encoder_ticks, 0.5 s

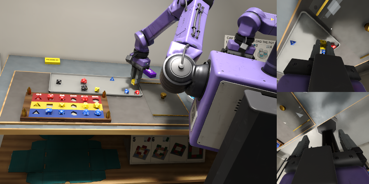R joints 120 19 86 108 86 105 -126, 358 19 1113, 0 0 -100, 0 -100 0, 94. L joints 133 -6 -28 102 50 -47 -71, 482 391 917, 1 1 -100, -61 -79 -1, 20. Torso joints 770. Base. Camera -661 319 1519, 86 3 -50, 15 -97 19
3418,2268,3022,3282,3027,3243,615,94,3556,1984,1733,3213,2615,1508,1241,20,770,0,0,2048

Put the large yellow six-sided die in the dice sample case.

3418,2268,3022,3283,3027,3243,616,94,3659,2088,1628,3327,2556,1546,977,15,770,0,0,2048
